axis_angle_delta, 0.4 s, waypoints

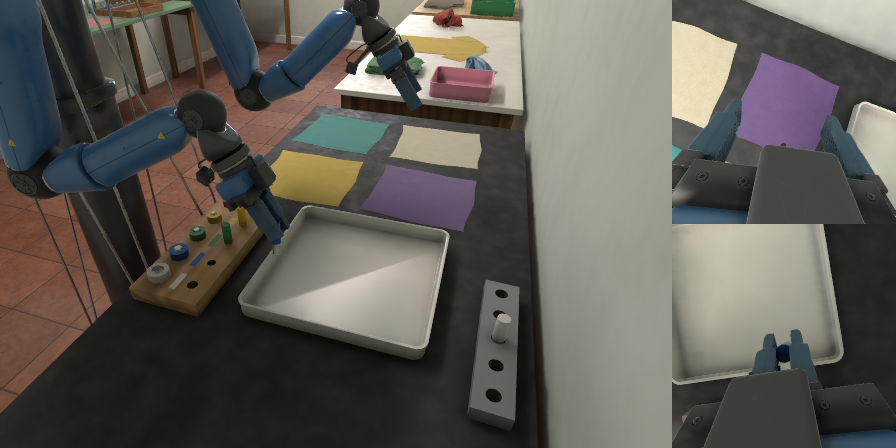R 419 -154 143, 50 0 -87, 0 -100 0, 17. L 570 291 250, 57 10 -82, 17 -98 0, 92. Base. Camera 711 -716 594, -25 78 -58, 95 31 0

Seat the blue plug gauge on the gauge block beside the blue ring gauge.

right position: -11.9 -0.8 -3.1; rotation: 0.19 0.89 0.41 0.1; gripper: 0.0
left position: 0.0 0.0 0.0
base: 0.0 0.0 0.0
